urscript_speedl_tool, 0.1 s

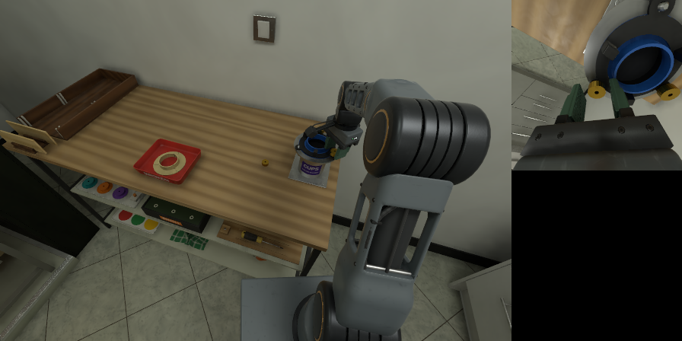R 252 503 509, 1 100 1, -41 0 91, 41. Base. Head -2 50. Camera 661, 0 77 64, 100 0 0

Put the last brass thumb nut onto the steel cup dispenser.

speedl(in_tool([0.008, 0.003, -0.104, -0.08, -0.03, -0.27]), a=5)
rq_move(137)
set_base([0.000, 0.000, 0.00])
set_head([0.00, 0.00])
